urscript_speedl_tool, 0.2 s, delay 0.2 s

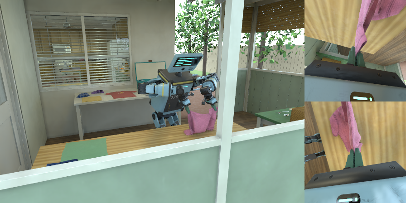R 297 541 1622, 37 93 8, 34 -5 -94, 3. L 550 551 1707, 48 87 12, -34 6 94, 3. Base. Camera 1547, 0 26 96, 100 2 0

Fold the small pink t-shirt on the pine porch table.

speedl(in_tool([0.000, 0.000, 0.000, 0.00, 0.00, 0.00]), a=5) # right
rq_move(255) # right
speedl(in_tool([0.000, 0.000, 0.000, 0.00, 0.00, 0.00]), a=5) # left
rq_move(255) # left
set_base([0.000, 0.000, 0.00])
